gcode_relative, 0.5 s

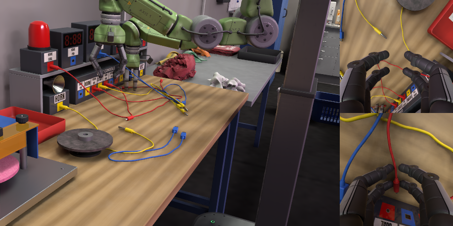R 574 -43 14, -1 -1 -100, -45 89 -1, 8, tips 19 -12 146, 18 12 146, -18 13 146, -18 -14 146. L 436 400 181, 1 0 -100, 87 50 1, 27, tips 19 22 147, 18 -21 146, -18 -21 146, -18 21 146. Base. Camera -148 1423 461, 32 -89 -32, -93 -37 9

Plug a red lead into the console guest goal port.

T1 G91 G1 X0.8 Y-0.1 Z-0.6 A0.0 B0.0 C0.0 S0.4
T1 M100 (thumb) 0.0 9.9 -5.3
T1 M100 (index) 0.0 -16.6 -8.3
T1 M100 (middle) 0.0 -14.8 -7.2
T1 M100 (ring) 0.0 15.3 -7.3
T2 G91 G1 X0.5 Y0.0 Z-0.2 A0.0 B0.0 C0.0 S27.3
